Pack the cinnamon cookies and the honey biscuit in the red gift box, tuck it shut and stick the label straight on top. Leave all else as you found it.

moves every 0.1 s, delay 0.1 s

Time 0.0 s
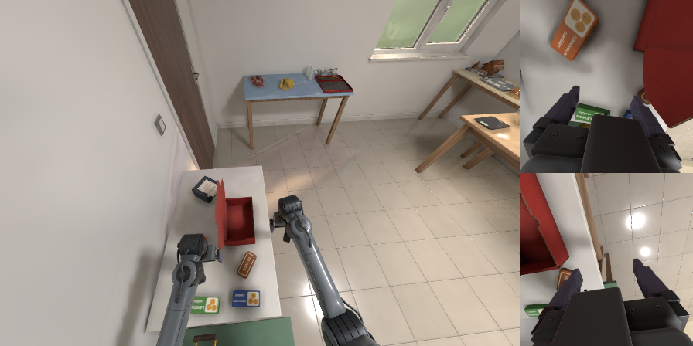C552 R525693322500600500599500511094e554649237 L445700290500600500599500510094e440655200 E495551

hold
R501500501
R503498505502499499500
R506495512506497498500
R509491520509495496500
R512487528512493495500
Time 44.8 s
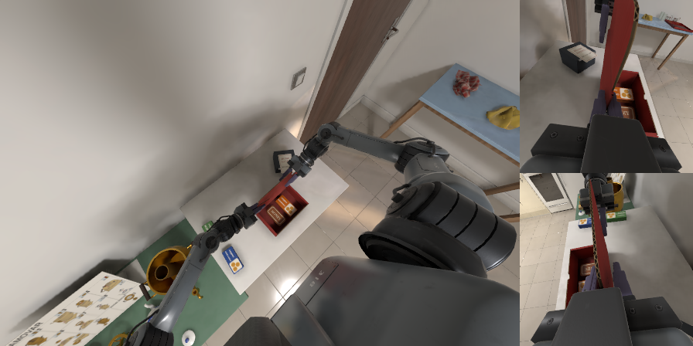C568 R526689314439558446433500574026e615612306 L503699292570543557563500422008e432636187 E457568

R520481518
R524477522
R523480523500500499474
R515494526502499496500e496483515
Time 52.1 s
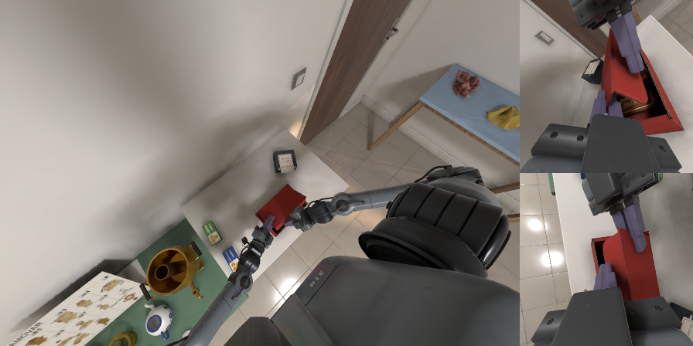C568 R531710271451587490435471570000e631610286 L515708278545528585535582454008e445644171 E457568

R504512500503501502500 L505509494510501509500
R504510499 L504509494509501508500
R503507499 L503509495508502507500
R504499495498500498500 L503507495505502505500
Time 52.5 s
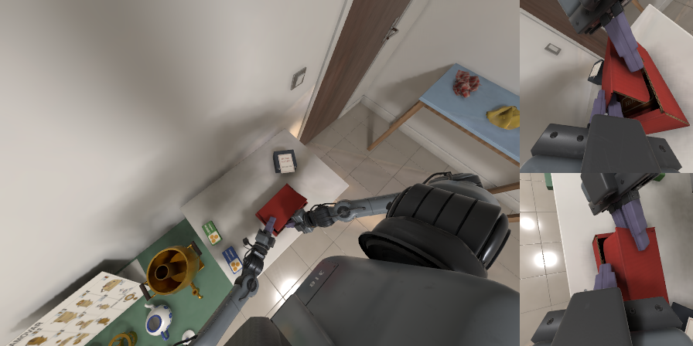C568 R533716270449585493436467569000e631612282 L516711277542521588524591467008e450646171 E457568

R506487489492500493500
R504479493489500490500
R499477503489500490500
R494476510490500491500
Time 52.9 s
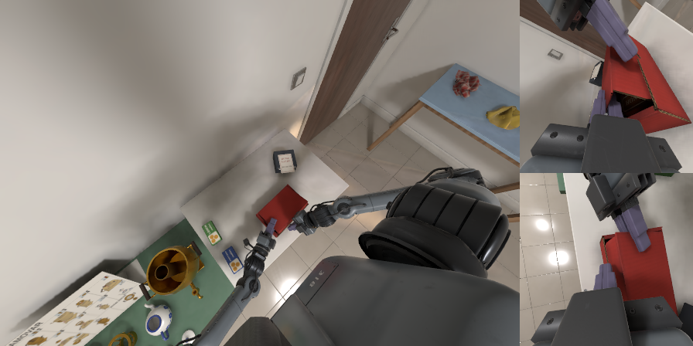C568 R535710267458589483433482572000e630609289 L517713276542520588520593470008e452647172 E457568

R493476513490500491500
R494485517492500493500
R494498522496500496500
R494509523
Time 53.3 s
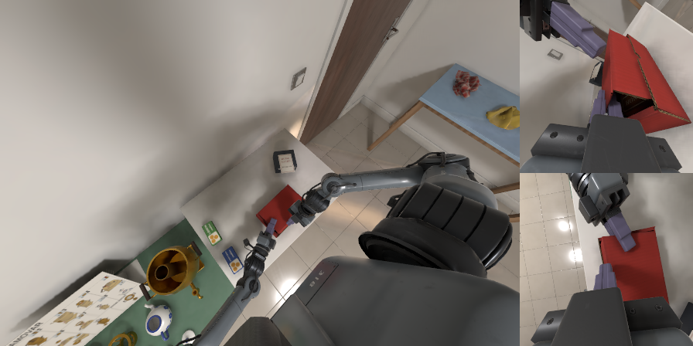C568 R533702272468591473432498574000e625610296 L517713276542520588520593470008e452647172 E457568

R496515519
R498512511
R499505504
hold
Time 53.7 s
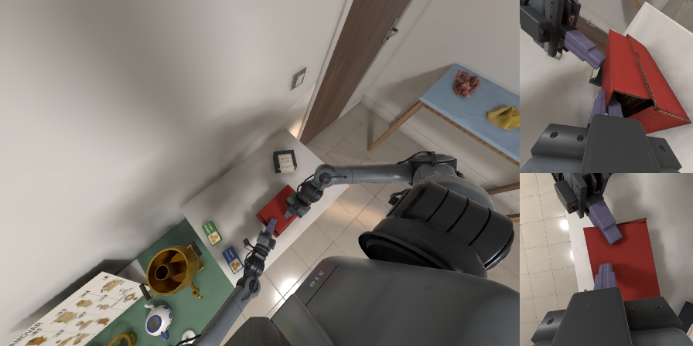C568 R531707280469591472432500574000e621613298 L517713276542520588520593470008e452646172 E457568

R500500500
L499501500501500500510
R500500500500499500500 L499501500501500500507
R500500500500498500500
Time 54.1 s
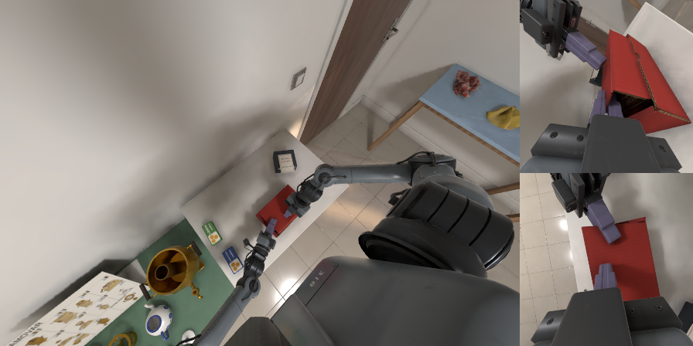C568 R531707280469591472432500573000e621613298 L517713276542519589520593470008e452647172 E457568

R500500500 L497499496
L494498490
L491496483
L489495478
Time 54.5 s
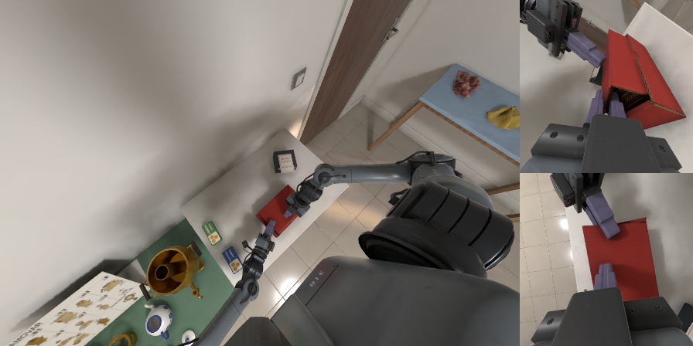C568 R531707280469591471431500572000e621613298 L515713273542519589520594470015e450646170 E457568

L489494477
L490494477
R501502499 L492491481
R502505498 L493484486
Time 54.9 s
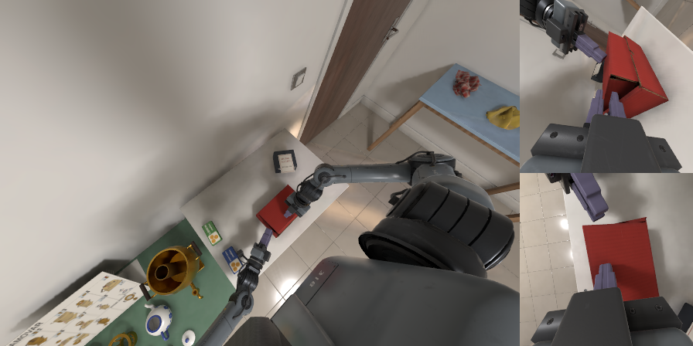C568 R531707280469591471431500572000e621613298 L511710263542519589519594470015e444643162 E457568

R503509497 L495475492e481490490
R504513495 L498468495e480489492
R505515495 L499474498
R505516494 L500489499
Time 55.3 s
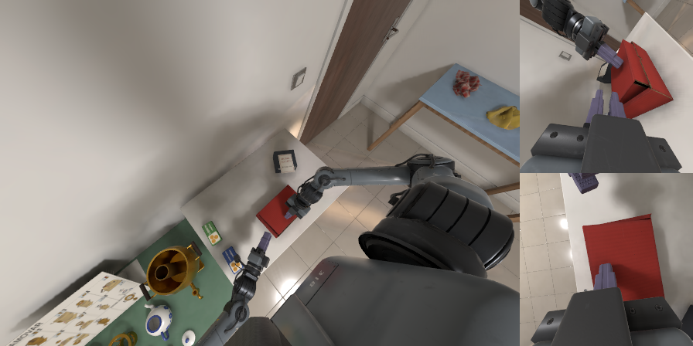C568 R533712279469591471431500572000e621615296 L509698259542519589520594471015e436639156 E457568

R504516496
R503514497
R502511498
R502508498
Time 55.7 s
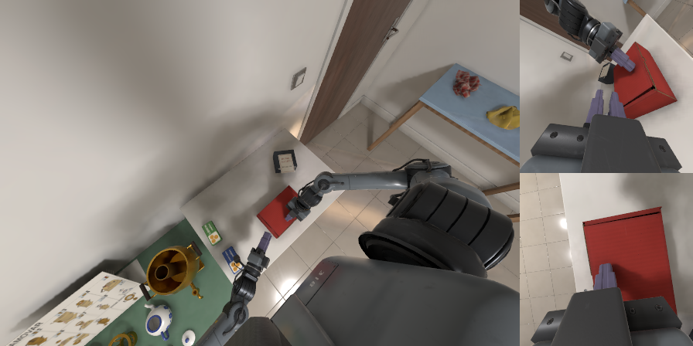C568 R534718277469591471431500572000e621617294 L509697259542519589520594471015e435638156 E457568

R501505499
R500503500
R500498500
R500492500
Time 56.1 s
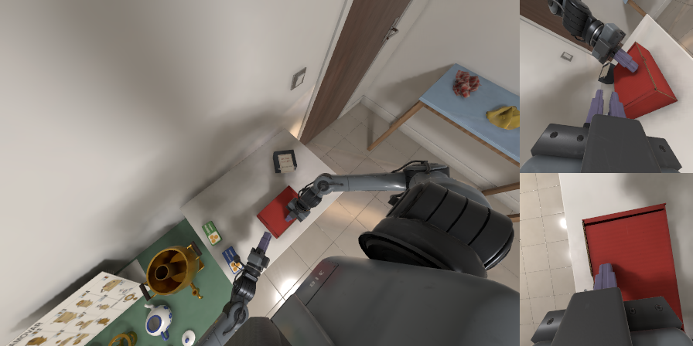C568 R534720277469591471431500572000e620618293 L509697259542519589520594471015e435638156 E457568

R500481500
R500470501500500500525
R503476512507502504500
R507492531517506511500
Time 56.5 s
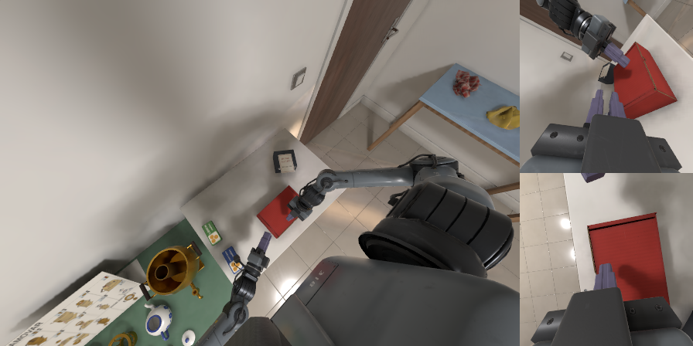C568 R534710278468591473431498573000e622614296 L509697259542519589520594471015e435638156 E457568

R511501542524508516500
R513501547527508517500
R513500549528508517500
R513500549528509516500
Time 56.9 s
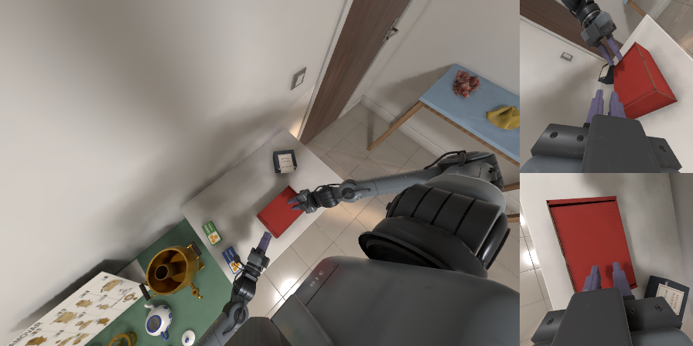C568 R539710296447584509445458572025e633601293 L509697259542519589520594471015e435638156 E457568

R514501549528509516500
R514503548528509517500
R513506546528509517500
R512509543528509516500
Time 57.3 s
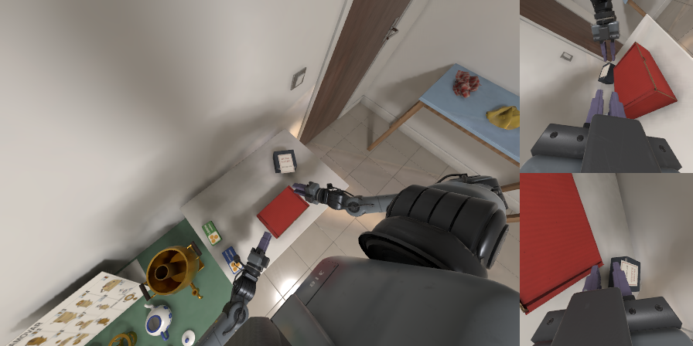C568 R544710317432557546469420552025e635607279 L509697259542519589520594471015e435638156 E457568

R510513537527509515500
R507517530525508514500e449556461
R504518522520506512500e442551467
R501512510511504507500
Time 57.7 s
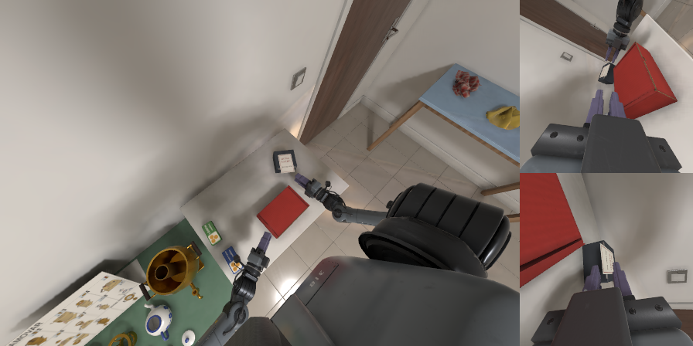C568 R548717333430518569494402520025e620630262 L509697259542519589520594471015e435638156 E457568

hold
hold
hold
R493502505
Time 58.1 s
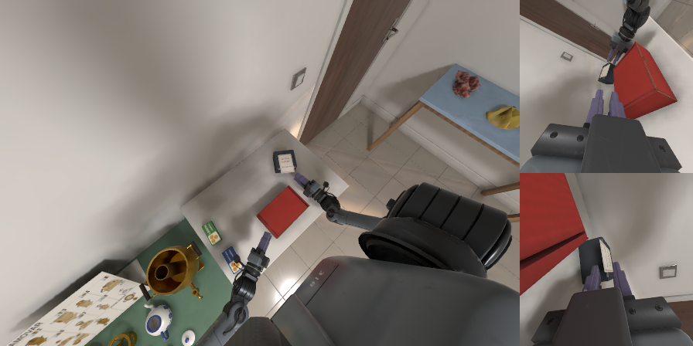C568 R548718335431511572498401514025e610637258 L509697259542519589520594471015e435638156 E457568

R488503512
R483502517
R482503518500500500494
R485503516
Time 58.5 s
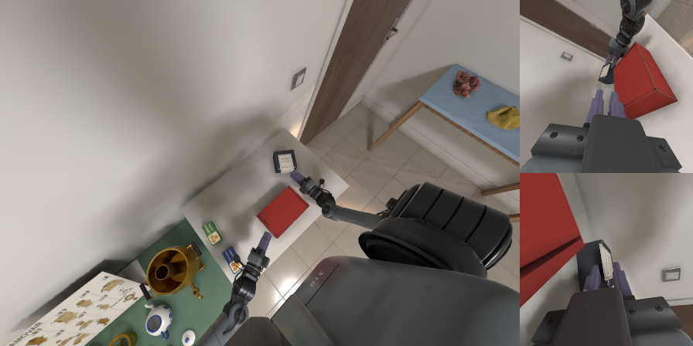C568 R542719340431511572499401514025e607639261 L509697259542519589520594471015e435638156 E457568

R488502513
R494501507
hold
hold
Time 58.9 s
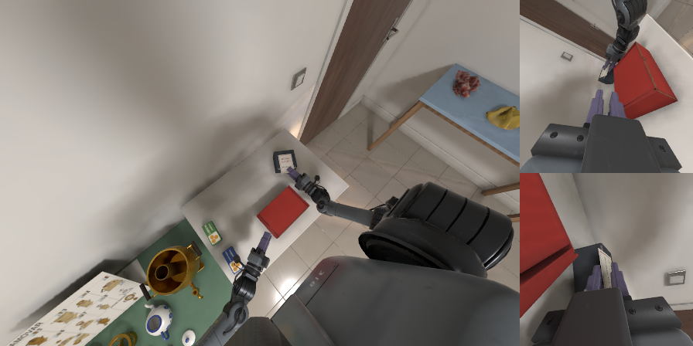C568 R538720345431511572499401514019e602641264 L509697259542519589520594471015e435638156 E457568

R501500500500500500481
hold
hold
hold
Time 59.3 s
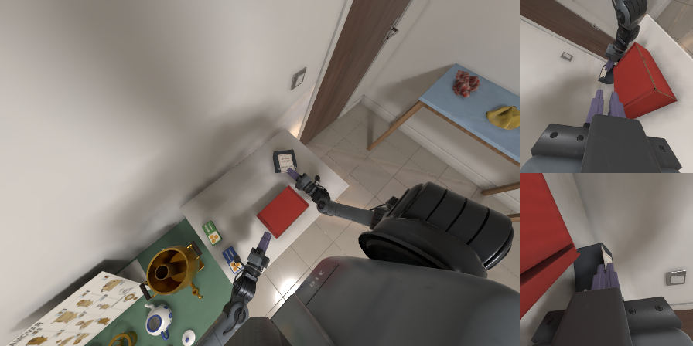C568 R538720344431511572499401514004e602641264 L509697259542519589520594471015e435638156 E457568

hold
hold
R500496501 L500505512486495497485
R499491502 L500510522472489493500
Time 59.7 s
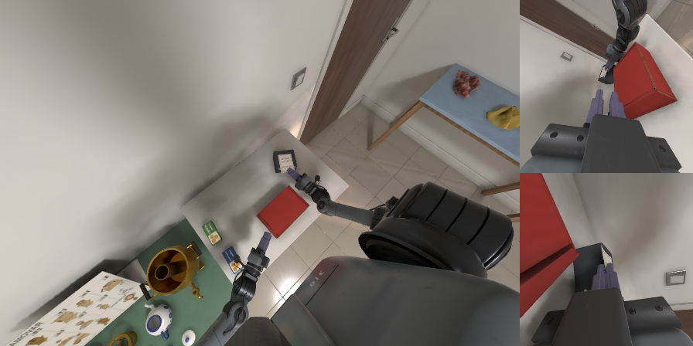C568 R538720345431511572499401514004e603641264 L509698259542522588520592468015e435638156 E457568

R499485505 L502511526468487491500
R499479505 L502512523468488491500
R499468502500498500500 L501511523468488492500
R498463493500496500500 L501510522467488492500
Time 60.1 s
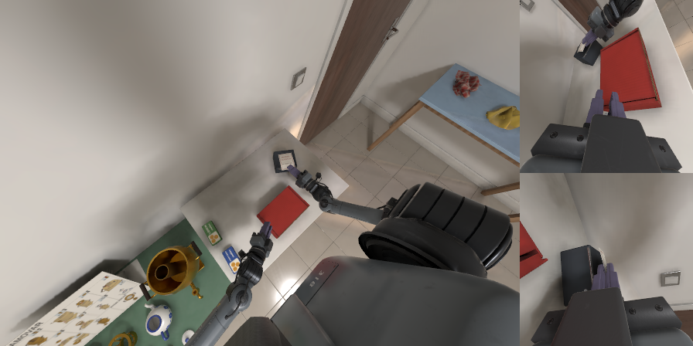C568 R538712346431511572498401514004e608638265 L509703271531557576541564435015e438640162 E457568

R498474475500491500500 L503510520468488492500
R497489456500487500500 L501510519469488492500
R497497447501485500500 L501509518469488492500
R498499447501485500500 L502508517469488492500
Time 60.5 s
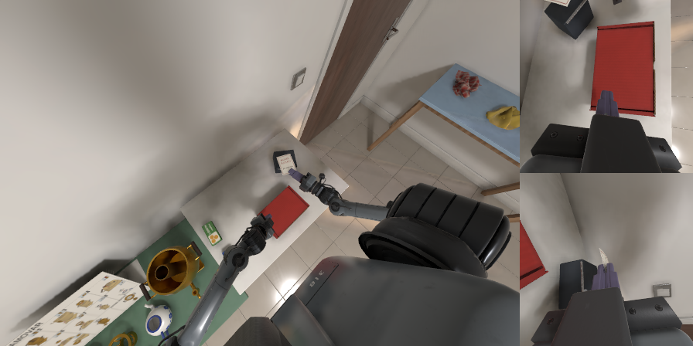C568 R537703332421512560496401514004e622628265 L510707280529583547561522424000e446644177 E457568

R498500448500485500500 L503505511479493495500
R497501446500485501500 L503502502491498498500
R497503443500484501500
R497503444500484500500
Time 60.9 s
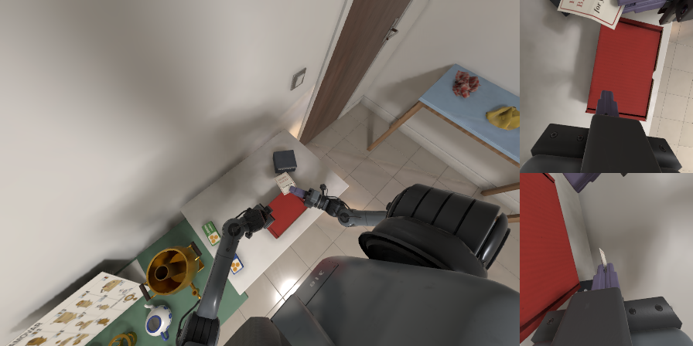C568 R536703308409511541493401512004e627622265 L511709284531591528568499427000e460646191 E457568

R498504447500485500500 L500500501
R498506447500485500500
R498504464500490500500
R499501488500496500500
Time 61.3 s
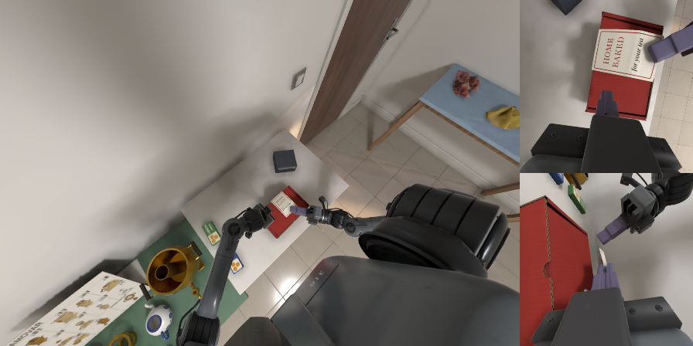C568 R535705285403511520491401510004e629620267 L511709284531591528568499427000e460646192 E457568

hold
hold
hold
Le493498503
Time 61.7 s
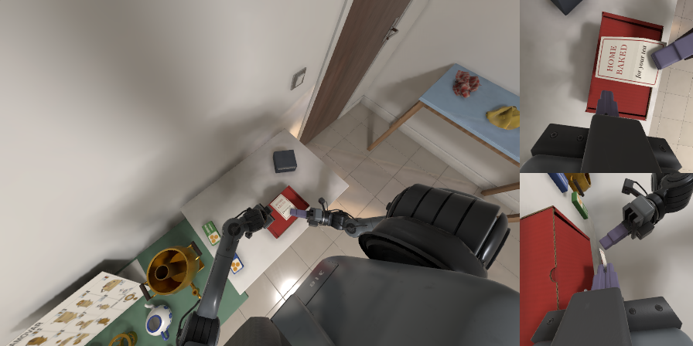C568 R535705283402511518491401510004e629620268 L511709284531591528568499427000e460646191 E457568

Le487496507
Le485495508
R499504499 L506500504
R499510497500499500500 L515500511
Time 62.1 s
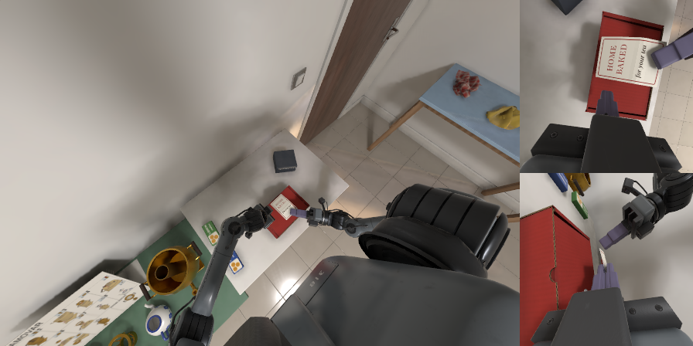C568 R535705284402511518490401510004e629620268 L511708284530591528568500427000e455644194 E457568

R500514496 L522501518
R501516498500499500500 L524505523
R501516498 L523509521
R502514497 L519513517
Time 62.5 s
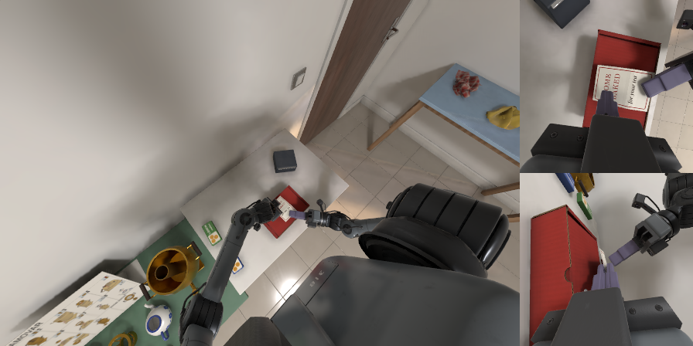C568 R535711282402511517491401510004e626624266 L520710292531591528568499427000e461643202 E457568

R501511497 L512516511
R501507499 L506518506
R500504500 L503517502
R500502500 L501514500
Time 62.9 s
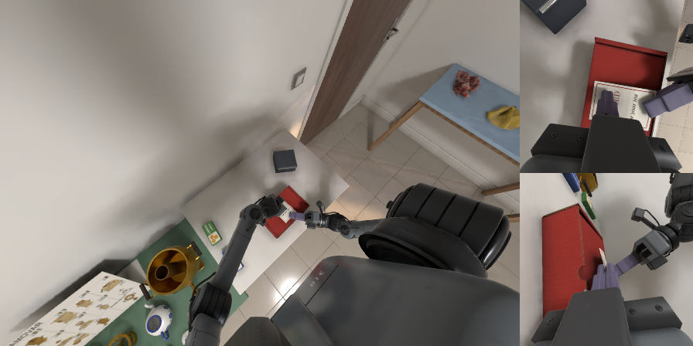C568 R535715282402511517491401510004e623627264 L525718297531591528568499427000e467641209 E457568

L500509500
hold
hold
R500499499500500500510
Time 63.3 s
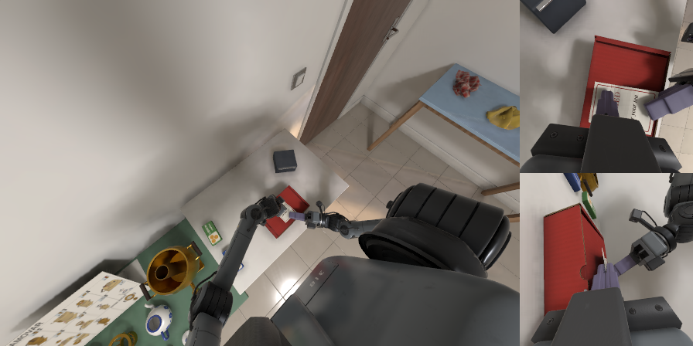C568 R535716282402511517490401510004e622627264 L525719297531591528568499427000e467640210 E457568

hold
hold
hold
hold
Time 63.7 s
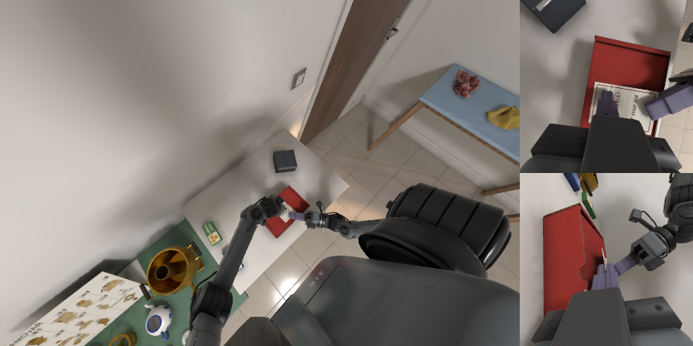C568 R535715282402511517490401510009e622627264 L525719297531591528568499427000e467640210 E457568

R500500500
R501500500
R506499499
R511499498
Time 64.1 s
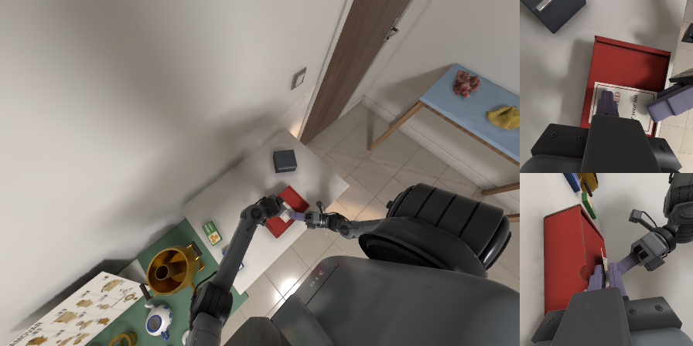C568 R536715281402511517491401510014e622627264 L525719297531591528568499427000e467640210 E457568

R519499497 L499508499500499500500
R527496497500500499540 L499507498
R528488502500500500540 L501503497
R530481508500499500540 L504499493
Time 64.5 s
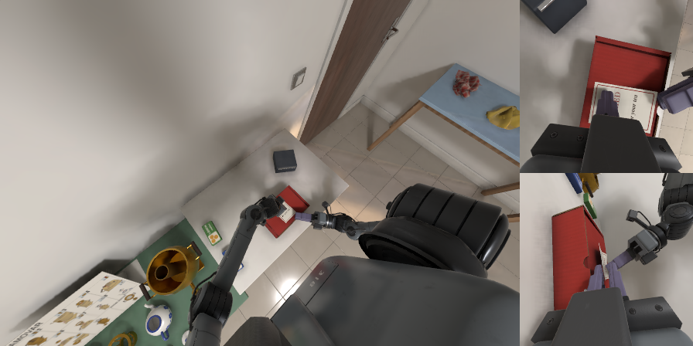C568 R544714281402511517490401510014e625625263 L525719297531591529569500427000e467640209 E457568

R531480513500497500540 L513497485
R529480516500495500540 L518498481e500504489
R527479518500493500540 L513505486
R526480519500492501532 L506510493
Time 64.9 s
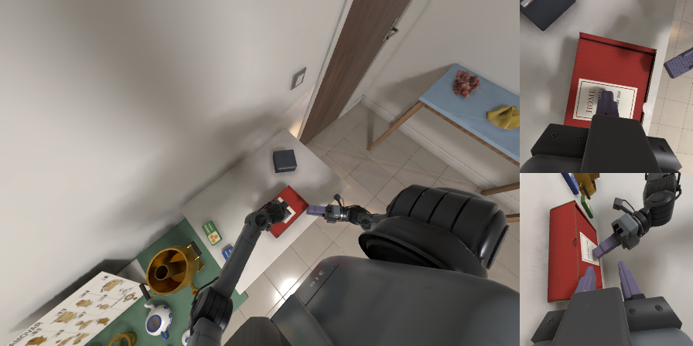C568 R557705287401512511489401509051e633615268 L531718291531591528569499427000e467642206 E457568

R526480519500492501500 L503508497
R524482516500493500500 L502507497
R515490509500496500500 L503503496
R504497502 L506499493
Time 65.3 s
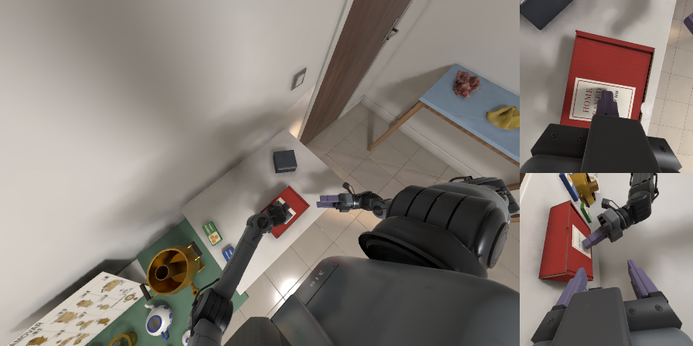C568 R568697295401512500488401508076e637605277 L531719290530591529569500427000e467643205 E457568

L513497485
R500500500 L517497482
L513505486
L507511493
